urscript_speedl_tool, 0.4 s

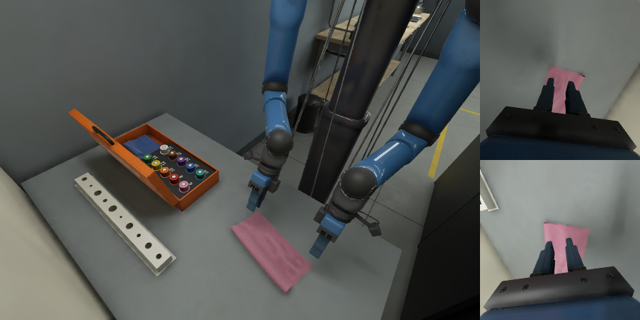R 70 613 441, -26 92 -30, 58 39 72, 25. L 240 612 298, -26 92 -30, -57 -39 -72, 25. Base. Camera 701, 3 69 73, 100 -4 0

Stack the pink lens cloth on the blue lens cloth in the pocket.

speedl(in_tool([0.001, -0.090, 0.021, -0.35, -0.16, -0.41]), a=5) # right
rq_move(188) # right
speedl(in_tool([-0.019, 0.000, -0.015, 0.35, 0.14, -0.40]), a=5) # left
rq_move(186) # left
set_base([0.000, 0.000, 0.000])
